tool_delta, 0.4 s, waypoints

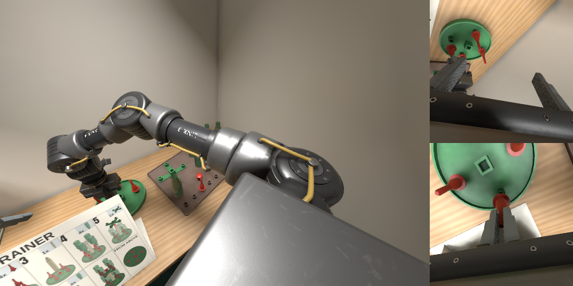R -416 571 305, 1 100 0, 93 0 37, 9. L -569 394 190, -15 82 55, -83 -40 38, 110. Base. Head -55 41. Camera 709, 0 66 75, 100 0 0

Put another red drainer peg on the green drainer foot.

R501499516500500500491 L499500500 B500500500 E501500
